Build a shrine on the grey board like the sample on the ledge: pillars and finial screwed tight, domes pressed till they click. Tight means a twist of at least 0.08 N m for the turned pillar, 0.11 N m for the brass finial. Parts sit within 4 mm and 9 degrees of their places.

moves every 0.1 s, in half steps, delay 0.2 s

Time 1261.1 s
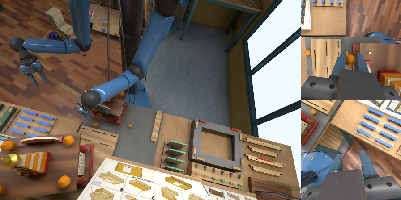C562 R367713377526582449411500455044e420687442 L439701337465592515537499593027e506674386

L501480562500464500500
L507488568500464500500
L510494573500466500500
L517500575502466499500
L521504575502466499500
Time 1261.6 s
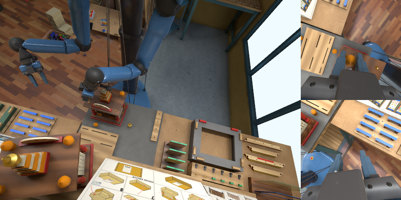C562 R367713377526582449411500455044e420687442 L439695354462592501502500600027e511681400

L521508568500470500500
L519512557500474500500
L514514543502482499500
L511514527502488499500
L506514513
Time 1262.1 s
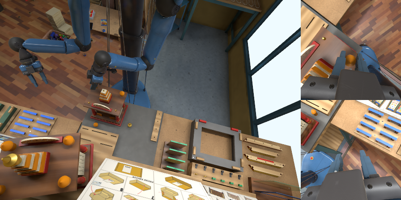C562 R367713377526582449411500455044e420687442 L444697371463592491476500597027e521686414

L501514504
L500510500
hold
hold
hold
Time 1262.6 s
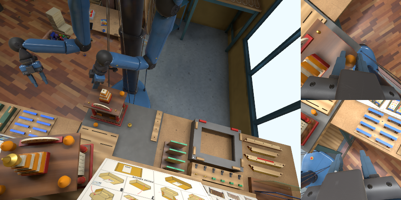C562 R367713377526582449411500455044e420687442 L445700375464593489470500596027e525687417

L501500502
hold
L501502502
L501506502
L500508500
L500508500
L500508500
L501508502499500498500
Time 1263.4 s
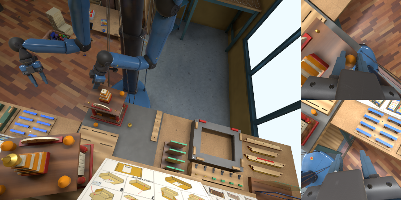C562 R367713377526582449411500455044e420687443 L446702375464593489471500596027e526687418

L501506502
hold
hold
L501506502
L501510502
L501514502
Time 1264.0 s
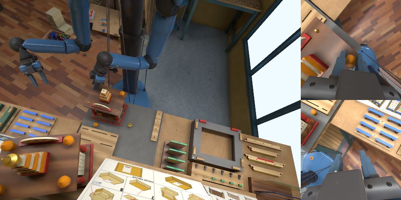C562 R367713377526582449411500455044e420687442 L445703375464593489471501596027e526687418

L501518502
L501520502
L501520502
L501522502
hold
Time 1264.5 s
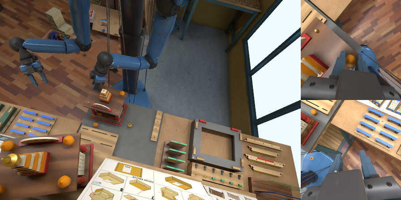C562 R367713377526582449411500455044e420687443 L445703375464592488470501596027e527687419

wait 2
L501514502
L501510502
L501506502
L501504502502500499514
hold
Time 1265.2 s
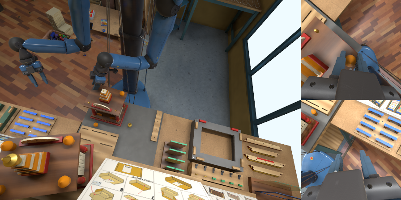C562 R367713377526582449411500455044e420687443 L445704375464593488470501596027e527687419

L501502502
hold
hold
hold
R502500499 L500498500
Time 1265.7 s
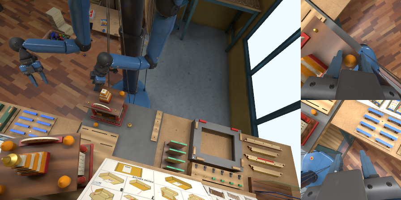C562 R367713377526582449411500455044e420687443 L446704375464593489471500596041e527687419

R507502496500496500500 L504490502
R514506493501490502500 L509478503
R528510484501482502500 L513466506
R541514475503474501500 L515458504
R549516469504468502500 L511464498500498500500
R553516467504464502500 L502474489498496501500
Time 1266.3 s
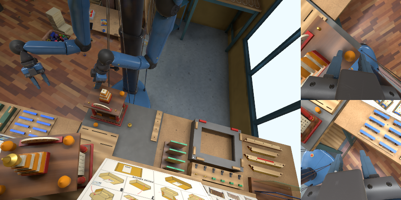C562 R371714374531583453416500446044e420687442 L448698376464593489471500596041e526687418

R553518467502464503500 L493478471497492502500
R551518468502464503500 L488474450498486504503
R553518467502464503500 L491468429498478504500
R553518467502464503500 L499468412496474505500
R553518467502464503500 L515474408496470505500
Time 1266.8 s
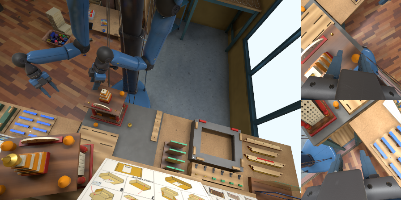C562 R384719366541585466436500423044e419686438 L447691370463592485464501593041e521686414

R554518469501464502500 L535482412497468502500
R552518470499464503500 L558492421498468501500
R551516468501466504500 L573504429502466499500
R552518470501466504500 L585518443502468496500
R552518470501464504500 L593526455504470495500
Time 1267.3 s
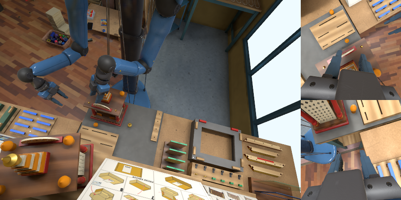C562 R400725356547587485470500405044e418685431 L456686344467590472437501578044e517684405

R549518469501464504500 L594532464504470495500
R549518469499464503500 L594538471505472497500
R548518471499466503500 L594540478507472496500
R548518471498466504500 L593544481507472496500
R548518471499464506500 L592546482507472496500
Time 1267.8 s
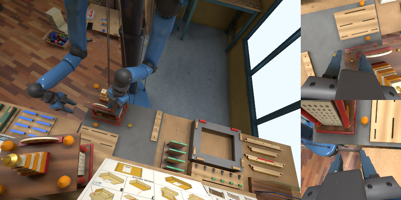C562 R414730348546589502504500400044e418683421 L481694333479593469418500557044e525685407

R549518472499464506500 L593548484508472494500
R546520472498464504500 L587548486507474496500
R544520473498466504500 L579546488508476497500
R544518473498466504500 L567538492506478498500
R544520473498464504500 L550528493503484498500
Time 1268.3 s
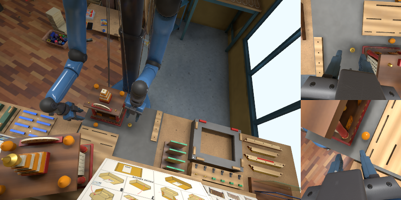C562 R427736339539591516537500407044e421678409 L506707328490596472406500534044e532687413

R544522476497464502500 L533520495503488498500
R542522477497466502500 L519512497
R539522479497470502500 L509504499
R532522483498476504500 L503502501500498500500
R522520493498484501500
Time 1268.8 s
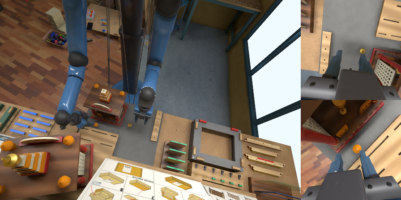C562 R439742332530592526566500425044e426671397 L517714326494597475403500523044e533687414

R511514498498492501500
R503508501
hold
hold
hold
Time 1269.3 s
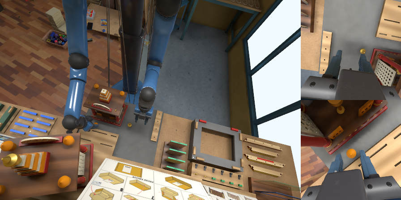C562 R444746331525593528573500432044e430667391 L517714326494597475403500522044e534687414

R504508502
R506520506
R508530509
R509536511
R508530509
R504520507
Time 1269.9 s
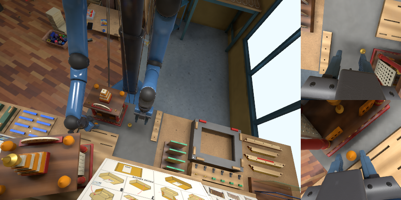C562 R445750332525593528573500432044e430667390 L517714326494597475403500522044e534687414

R502510503
hold
hold
R498498501500500500460
R498500501500500500460
R500500500500500500460
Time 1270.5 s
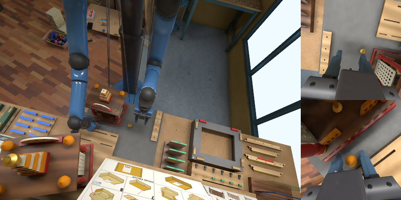C562 R446755333525593528573500432044e431666389 L517714326494597475403500522044e534687414

hold
R501498502500500500466
hold
R500498500
R500490500
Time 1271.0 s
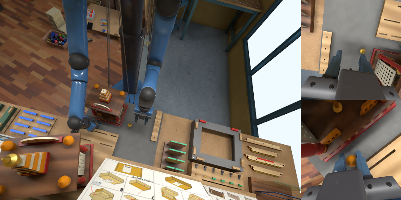C562 R446755333525593528573500432027e431666389 L517714326494597475403500522044e534687414

R500476500
R505456497500506500500
R512440492500514500500
R521430488500524500500
R532426483502530499500
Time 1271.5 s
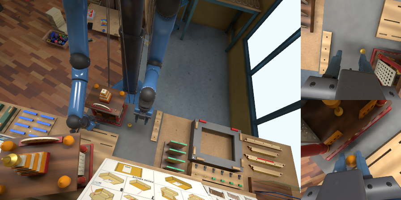C562 R446749333526593527572500431027e431669393 L517714326494597475403500522044e534687414

R537428480502534499500
R539432479502536499500
R540436478502536499500
R542438479500534500500
R541440482500534500500
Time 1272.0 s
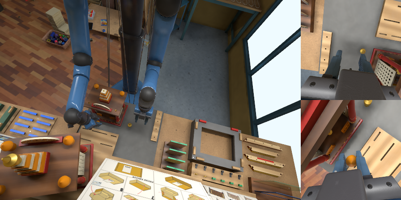C562 R453732329532593520553500415027e432672397 L517714326494597475403500522044e534687414

R542440487499536498500
R542442491499536498500
R541448497500534500500
R538452503502534499500
R537456509502534499500
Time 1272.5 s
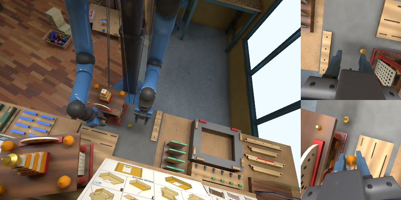C562 R466714324537593506518500402027e436673398 L517714326494597475403500522044e534687414

R536460517500534500500
R533464524500536500500
R530472530500536500500
R528476534500534500500
R523484538502532499500
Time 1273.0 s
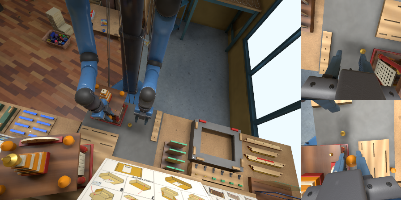C562 R476702327537593494484500401027e439676404 L517714326494597475403500522044e534687414

R518492538502530499500
R512498533500522500500
R508502523500514500500
R503508512500508500500
R501514504
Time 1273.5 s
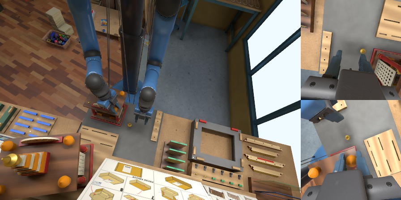C562 R482698337534593484457500410027e441680414 L517714326494597475403500522044e534687414

R500510500
hold
hold
hold
hold
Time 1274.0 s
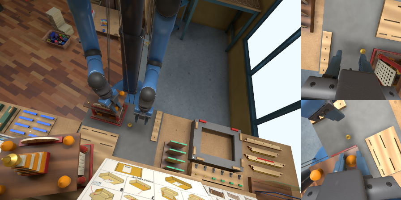C562 R482700338533593483453500412027e440681417 L517714326494597475403500522044e534687414

R500500500
R500502500
R500506500
R498508501
R498508501
R500506500
R500506500
R500508500
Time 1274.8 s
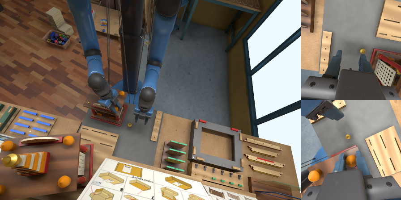C562 R482702338533593483453500411027e440681417 L517714326494597475403500522044e534687414

hold
hold
hold
R500506500
R500510500
R500514500
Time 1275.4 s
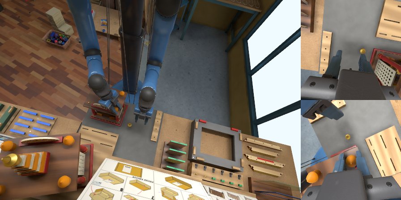C562 R482703338533593482453500411027e440682418 L517714326494597475403500522044e534687414

R500518500502500499500 L500500500
R500520500
R501522502
hold
hold
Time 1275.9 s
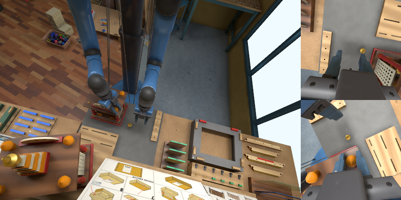C562 R482703338534592482453500411027e440682418 L517713327494596474403500522044e534687414

hold
R501516502
R501510502
R501506502
R501502502503500501514
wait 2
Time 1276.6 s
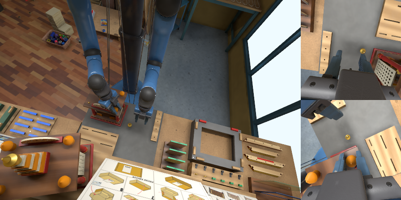C562 R482704338534592482453500412027e440682418 L517714326494597475403500522044e534687414

hold
hold
R500500500500500500500
R500498500
R497488502
R491476504
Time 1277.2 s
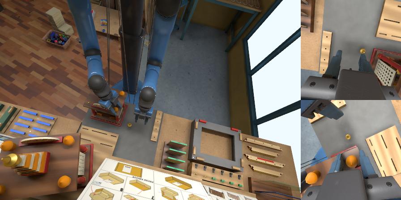C562 R482704338534593483453501412041e440682418 L517714326494597475403500522044e534687414

R486464507
R484458508
R487464502500502500500
R486476490500506500503
R479488473499514498500
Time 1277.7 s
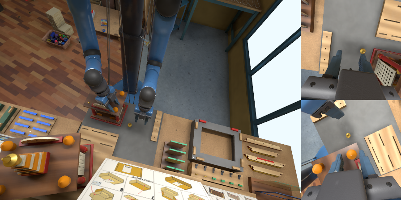C562 R479696339534593483453500412041e440681417 L517714326494597475403500522044e534687414

R470494455498522497500
R461504437498528497500
R452516428498534497500
R447530427497538495500
R444542427495538496500
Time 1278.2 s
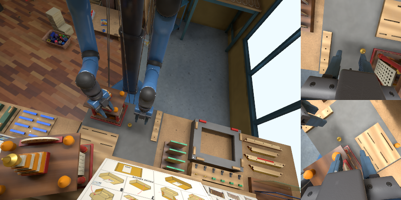C562 R471694328532592475437501422044e438679412 L517714326494597475403500522044e534687414

R441552429496538498500
R438558433496538498500
R438564433494536499500
R438566433494536499500
R438566436494538499500
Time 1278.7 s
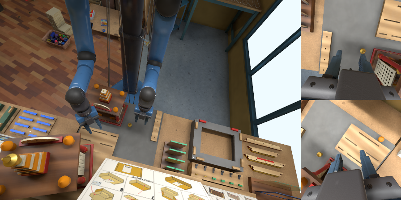C562 R455708308524590463414502449044e434678407 L517714326494597475403500522044e534687414

R437566438493538500500
R441562441494536502500
R443556444496532501500
R453546452496528501500
R464534464496522501500
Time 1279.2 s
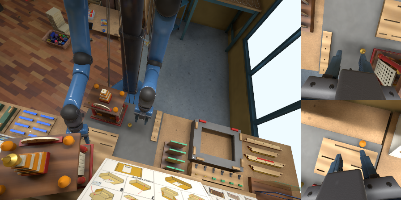C562 R438726291510588453402500481044e431674400 L517714326494597475403500522044e534687414

R476522478496514501500
R487514487498510501500
R494504494
R499500498
hold
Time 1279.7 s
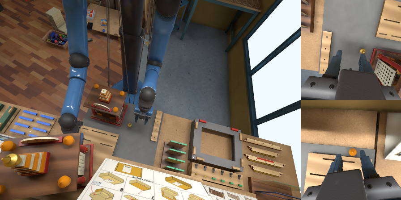C562 R430733283502587450400500496044e430668392 L517714326494597475403500522044e534687414

hold
L500500500
R501510502e499512503 L500510500e500510500
R501526502e499528503 L500526500e500528500
R500542500e500540500 L500540500e500540500
R500546500e500542500 L500546500e501542502
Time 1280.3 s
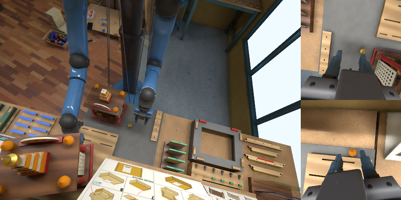C562 R430734283502587450400500496044e430668391 L517715326494597475403500522044e534688414

R500542500e500542500 L500542500e501540502
R500532500e499540503 L500532500e499540498
R500516500e498524501 L500516500e501524497
hold
hold
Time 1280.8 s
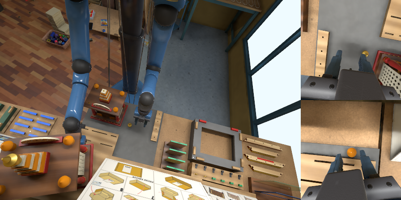C562 R430746283502587450400500496044e430680391 L517726326494597475403500522044e534699414

hold
hold
R499508496
R499518488
R499530481
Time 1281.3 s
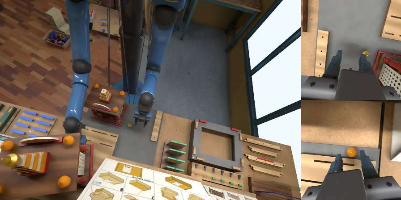C562 R430746283502587450400500496044e430680391 L517726326494597475403500522044e534700414

R500536478
R501530483
R502518489
R501508494
R500502500
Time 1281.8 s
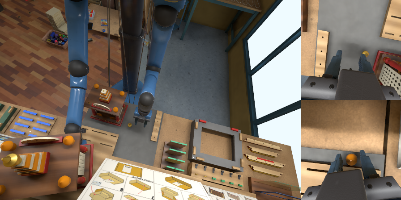C562 R430754279502587450400500496044e430672382 L517726326494597475403500522044e534700414

hold
R499500503500500500460
R500498500499500498460
R500498500500500500460
R500500500500500500500
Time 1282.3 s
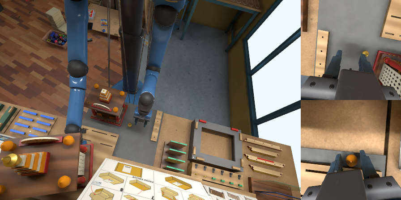C562 R430755278502587450400500496044e430670380 L517726326494597475403500522044e534700414

R500500500500500500463
hold
hold
R500494500
R500490500
R501490502
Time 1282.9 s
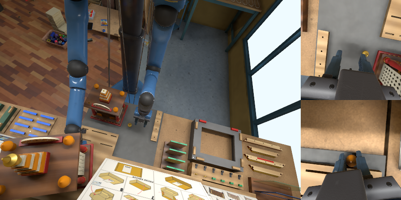C562 R430754278502587450400500496027e430670380 L517726326494597475403500522044e534700414

R501490502
hold
hold
hold
R499494498 L500494500
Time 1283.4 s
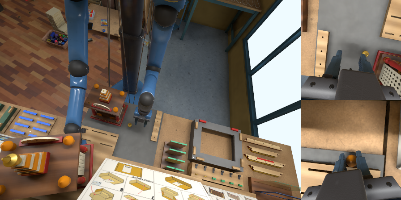C562 R430752278502587450400500496027e430672382 L517726326494597475403500522044e533700414

R500484500e500484500 L500484500e500486500
R500470500e499466498 L500470500e501468502
R501456502e499460503 L501456502e500460500
R499446503e500468507 L499448503e501458497
R499450503e499466506 L498450501e499458496
R500460500e500460500 L500458500e500460500
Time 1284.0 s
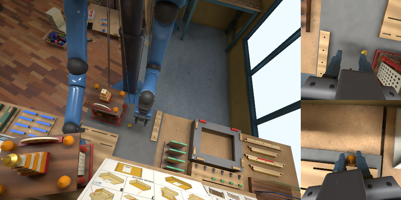C562 R430746278502587450400500496027e430667382 L517720326494597475403500522044e533694414

R500464500e501458497 L500462500e500460500
R500460500e500460500 L500460500e500460500
R500458500e500460500 L500458500e500460500
R501460502e500460500 L500460500e500460500
R501468502e499456496 L501468502e501460504
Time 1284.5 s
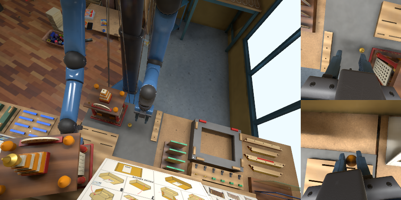C562 R430734278502587450400500496027e430656383 L517708326494597475403500522044e533683413

R500480500e500458493 L501480502e502468506
R500492500
hold
hold
hold
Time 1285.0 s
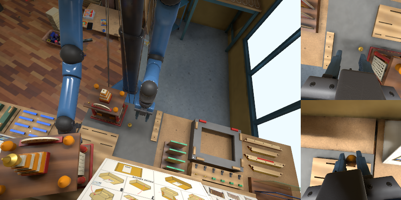C562 R430727278502587450400500496027e430646382 L517701326494597475403500522044e534674414

hold
R501494509500498500500
R503488519500494500500
R504482538500488500500
R505474554500482500500
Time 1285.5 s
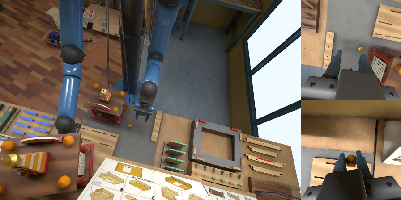C562 R430726279502587450400500496027e430648383 L517701326494597475403500522044e534674414

R508466574500476500500
R510458587500470500500
R509454593500468500500
R508454591500470500500
R508456591500470500500
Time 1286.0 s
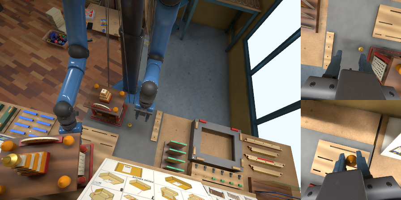C562 R432718295511587451403500477027e429663404 L517701326494597475403500522044e534674414

R506456592502470499500
R510456594502468499500
R515458594502468499500
R519464593502470499500
R524470590500470500500
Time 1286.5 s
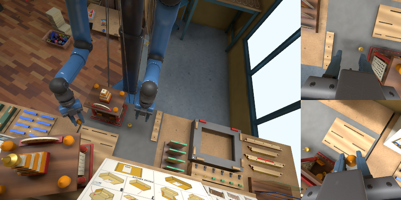C562 R435706321525586456413500450027e428672425 L517701326494597475403500522044e534674414

R525478577500474500500
R522484562502480499500
R520492544502484499500
R516500530502488499500 L499500498
R508508516
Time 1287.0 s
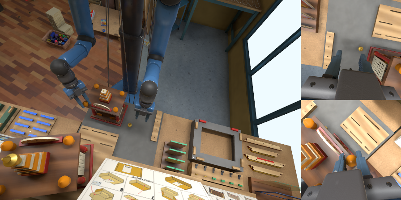C562 R441698343535586464428500430027e429674439 L517701327494597475403500522044e534674414

R502514503
R500510500
hold
hold
hold
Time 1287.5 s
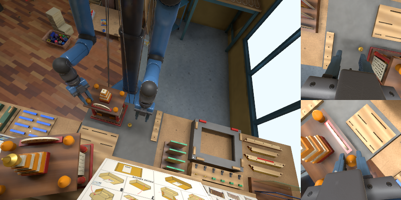C562 R443700347537586466432501427027e430675443 L517701326494597475403500522044e533674414

hold
R499502498
R497504499
R497506499
R500508500
R500508500
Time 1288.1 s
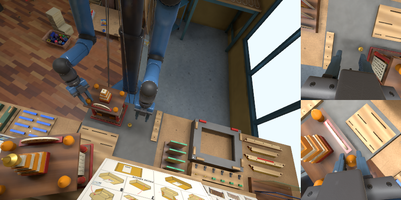C562 R443700347537586466432500427027e430675443 L517701326494597475403500522044e533674414

R501508502
R501508502499500503500
R500506500
R500502500501500502500
hold
